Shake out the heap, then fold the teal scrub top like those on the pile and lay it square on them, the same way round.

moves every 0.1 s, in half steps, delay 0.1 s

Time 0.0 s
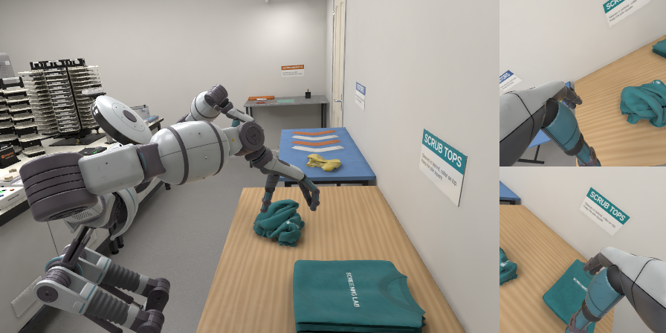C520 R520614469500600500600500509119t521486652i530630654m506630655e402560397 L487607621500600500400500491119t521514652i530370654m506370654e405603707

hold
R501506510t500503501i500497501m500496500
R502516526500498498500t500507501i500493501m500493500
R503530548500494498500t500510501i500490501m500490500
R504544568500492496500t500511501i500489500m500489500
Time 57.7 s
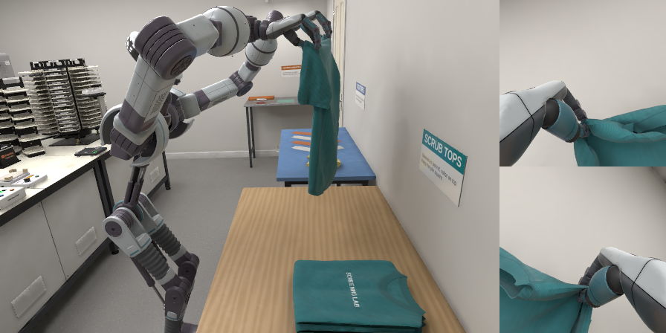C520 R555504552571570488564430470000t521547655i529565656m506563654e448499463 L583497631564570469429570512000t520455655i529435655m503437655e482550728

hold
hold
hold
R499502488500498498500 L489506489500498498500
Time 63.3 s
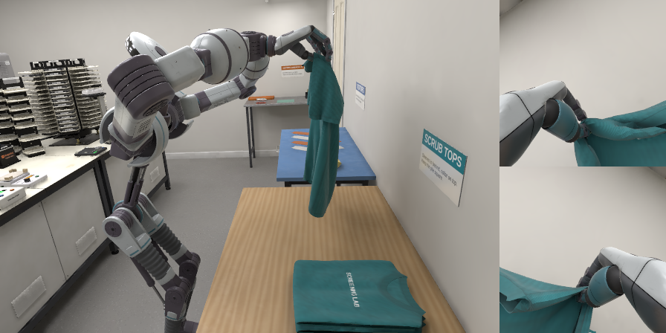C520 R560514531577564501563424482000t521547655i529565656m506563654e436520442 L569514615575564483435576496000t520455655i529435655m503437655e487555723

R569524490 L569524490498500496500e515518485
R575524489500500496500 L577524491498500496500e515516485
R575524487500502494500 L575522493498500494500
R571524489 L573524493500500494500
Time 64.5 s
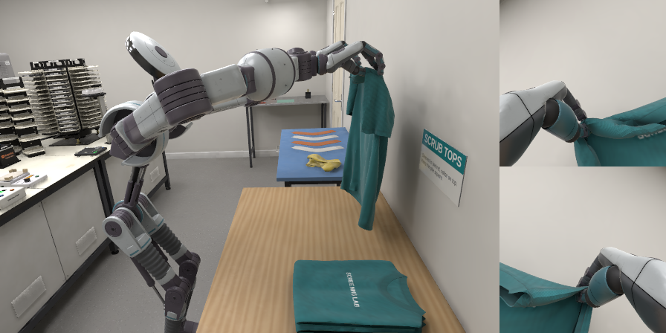C520 R602527525582557499556419483000t521547655i529565656m506563654e458528452 L611527610581557483442581495000t520455655i529435655m503437655e498565710

R553520493500500494500 L553522493500500496500
R553518493 L555518493500500494500
R551522493498500496500 L553522493
R542516495 L544518495498498496500
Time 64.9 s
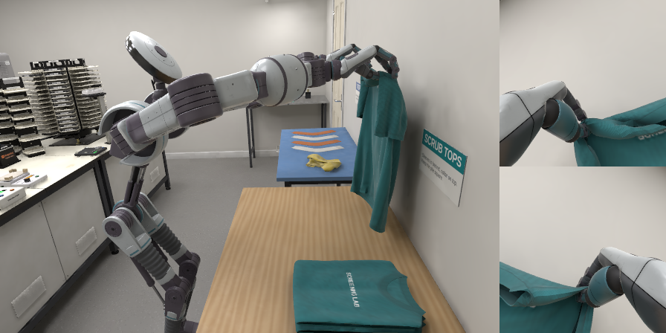C520 R613531524584554498553417483000t521547655i529565656m506563654e464531456 L622531609582554483444583495000t520455655i529435655m503437655e501568705

R532512496500500496500 L530510498498498496500
L514504497e505500492
R502502500 L502498500500500498500
hold
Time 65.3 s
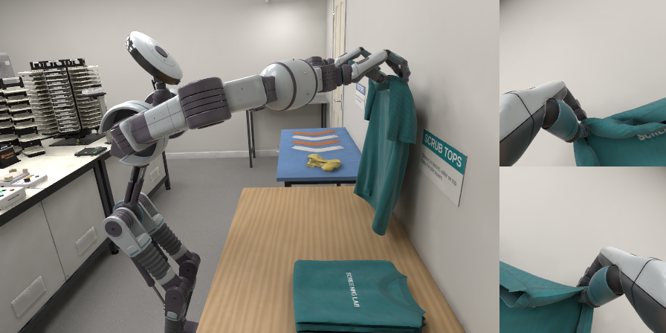C520 R620534523585553498552416483000t521547655i529565656m506563654e468534458 L629534608583553484446584493000t520455655i529435655m503437655e504570701

hold
hold
hold
R498514500500500502500 L498514500
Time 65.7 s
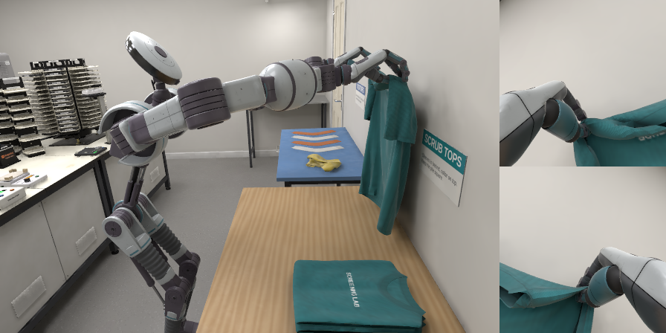C520 R620533524585552498551416483000t521547655i529565656m506563654e468534458 L629533608584553484446584494000t520455655i529435655m503437655e503570702

R494528500 L494530502500500502500
R492548499500500504500 L492550501502500506500
R488560501502500506500 L490562503502502506500
R480570501501498508500 L480570503499502508500e486526523
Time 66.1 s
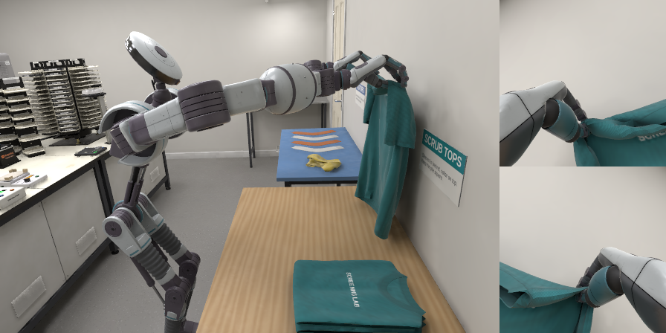C520 R619539524584554498553417483000t521547655i529565656m506563654e468536458 L628539608583554484445583494000t520455655i529435655m503437655e503573703

R466574502501498508500 L466572504499502508500e480526531
R448570505504498506500 L447568507499502508500e476526537
R433566508506496506500 L433566508497504508500e467530546
R427572507505496508500 L427572511497504508500e465530550
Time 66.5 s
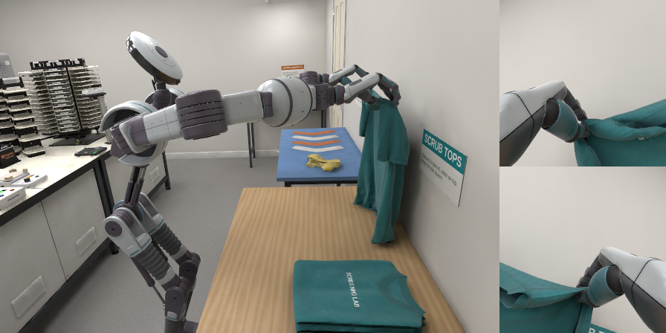C520 R613553524582558500557420482000t521547655i529565656m506563654e465540453 L622553609580558482440580495000t520455655i529435655m503437655e499579708

R427570507503496508500 L429570509497504508500e463528548
R429572507503496508500 L431572510497504508500e463528546
R431570506504496506500 L431570510497504508500
R430574505505494508500e464520470 L429574509497506510500
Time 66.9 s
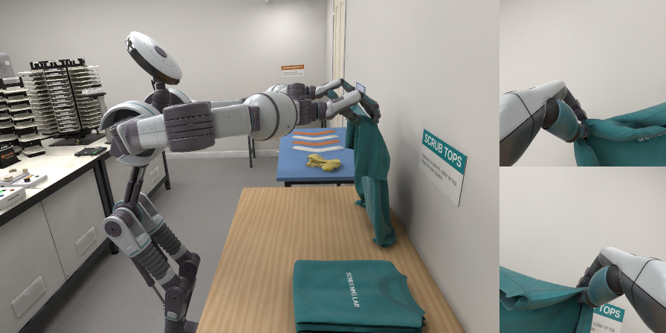C520 R598567526579561504561423482000t521547655i529565656m506563654e458546446 L607568611576561479437577494000t520455655i529435655m503437655e492585718

R427572507505494508500e467504478 L427570507497506510500
R427568507503496508500 L427570509497504508500
R427574507503496508500 L427574511499504508500
R429572507503496508500e469514478 L431570510497504508500e458518537
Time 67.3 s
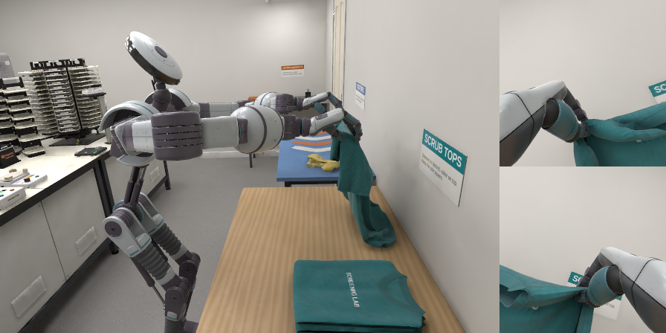C520 R583582527576565508565426481000t521547655i529565656m506563654e452549440 L592583612572565475432573495000t520455655i529435655m503437655e483591726

R431572506505496508500e471502482 L431570508497504510500e460512533
R430568505505496508500 L431572508497504510500e458514533
R429572507503496508500 L429574509499504510500e458518533
R429572507503496508500e477508486 L429570509497504508500e456516533
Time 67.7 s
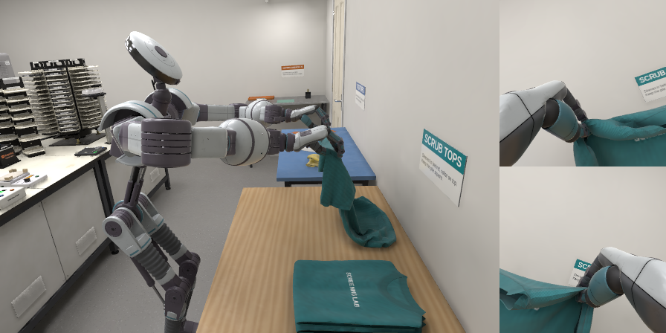C520 R569597529572568513569430481000t521547655i529565656m506563654e446552436 L578597614568568472428570496000t520455655i529435655m503437655e475595733

R430574505503496508500e477506486 L429570509497504508500
R429568507505494508500e473512484 L431570510497506508500
R429574507505492510500e473514484 L431574510497508510500
R430572505507490510500e469512484 L431574510495510512500
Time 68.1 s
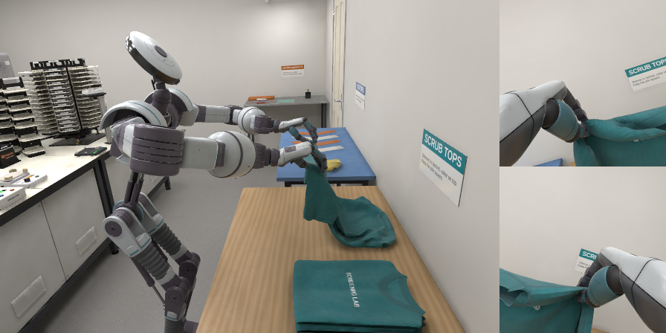C520 R554612530568571517573434481000t521547655i529565656m506563654e441555433 L564611615563571469425566497000t520455655i529435655m503437655e466598739

R431566506507488510500e463516482 L431566510495512512500
R430574505507488510500e467514482 L429574511495512514500
R430572505507488510500e471510486 L431570512495512514500
R430570505509488511500e467518486 L431570510495512514500
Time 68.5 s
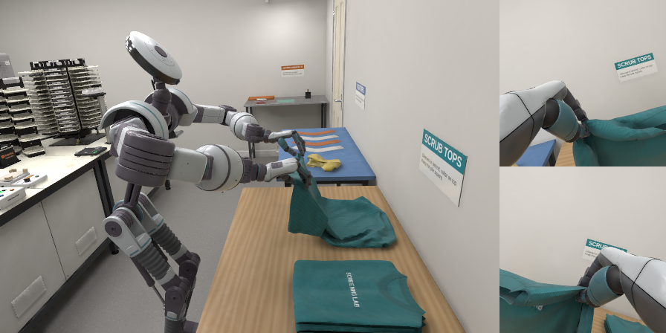C520 R540626532562574525578440484000t521547655i529565656m506563654e434558429 L549626617555574462420560500000t520455655i529435655m503437655e455599746

R431570506509488513500e469514486 L433568510495512512500
R430574503509488513500e473512488 L429574509495514512500
R431570506507488512500e471520488 L431572510493514512500
R431572506507488512500e467528486 L431572510493512514500
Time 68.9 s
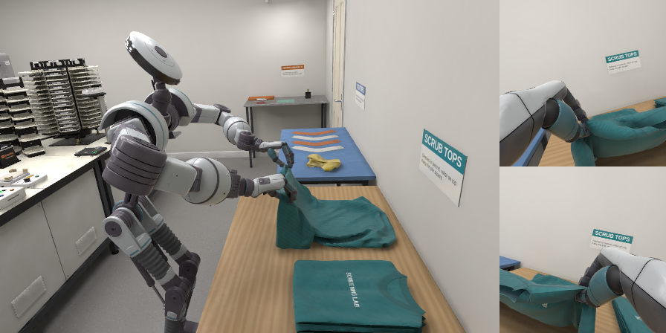C520 R525641533554577534584447487000t521547655i529565656m506563654e429561427 L535641619546577455416553505000t520455655i529435655m503437655e445598751

R431572506507488510500e480520493 L433570510495512514500
R431568506507488510500e484514495 L433568510497512512500
R433562506503488512500e482514495 L435564510499512512500
R435560506501488512500 L435560508501512512500
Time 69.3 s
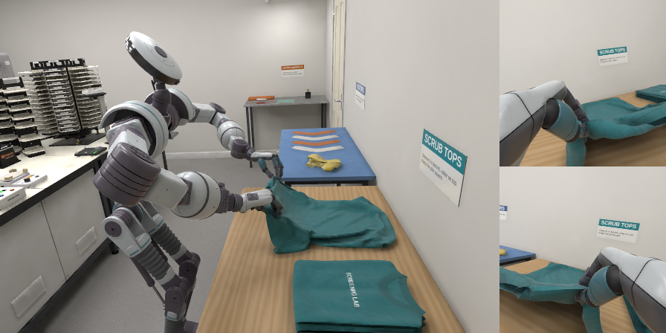C520 R511655535546578542588453492000t521547655i529565656m506563654e424566425 L520655620535578449412546511000t520455655i529435655m503437655e436597755

R435558506499488512500 L435558508503512512500
R435556508499488512500e502502500 L437554508505512510500
R435556508497488512500e514494503 L437556508505512510500
R437556508497488512500e510502503 L439558508505512510500
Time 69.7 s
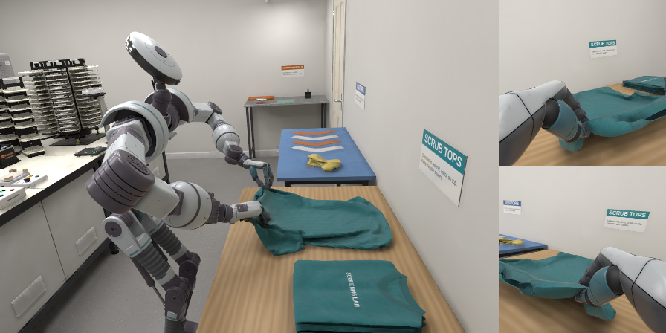C520 R497667536536582545592460499000t522547655i529565656m506563653e421569424 L507667621525582448410540519000t520455655i529435655m503437655e431596756

R439556506497488512500 L441556508503512510500
R450546505499490510500 L449544507503510508500
R464532504499492508500 L460532503503506508500
R480516501 L480516501
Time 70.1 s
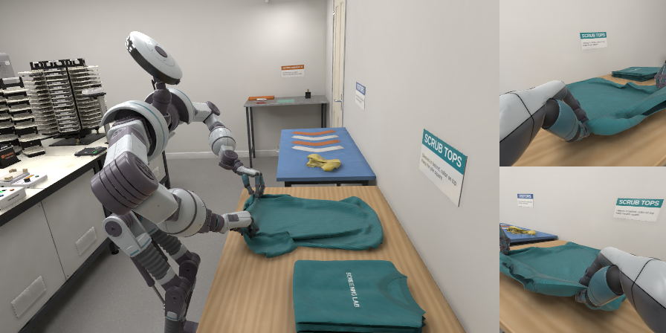C520 R485678537526585546594467507000t522547655i529565656m506562653e422571424 L494678623516584449409533527000t520455655i529435655m503437655e428595757

hold
R500502500
hold
hold
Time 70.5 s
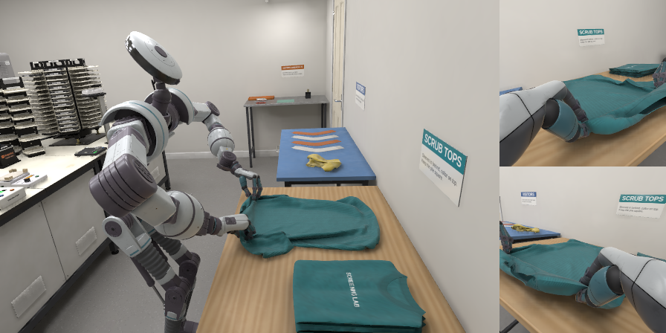C520 R483680537524585547595469508000t522547655i529565656m506562653e422572424 L492680623514585449409531528000t520455655i529435655m503437655e427596757

hold
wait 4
R496506504494498502500 L498506502506504500500
R493512508488498505500 L494512504512506501500
R493510508490498503500 L496510502510504501500
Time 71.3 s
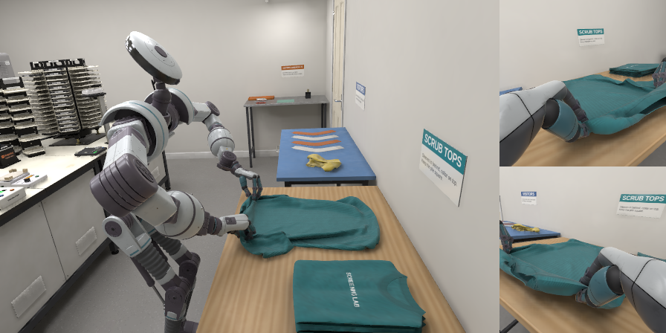C520 R482681538523586546595469509000t522547655i529565656m506562653e423572424 L492681623513586450409531529000t520455655i529435655m503437655e428595757

hold
L500500500
hold
hold
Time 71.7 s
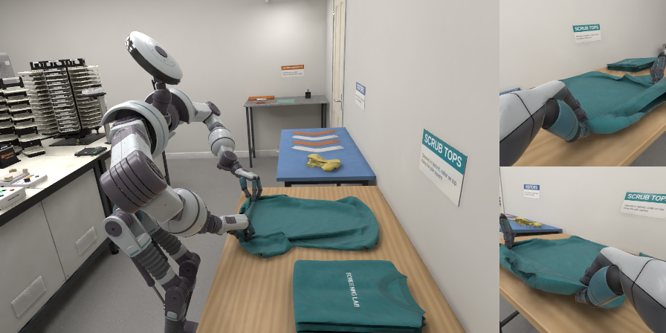C520 R482682538522588542595471512000t522547655i529565656m506562653e427571426 L491682624512588454410529532000t520455655i529435655m503437655e428596757

hold
hold
hold
Rt504536484i499477489m500494496 Lt505464485i500520491m504510494
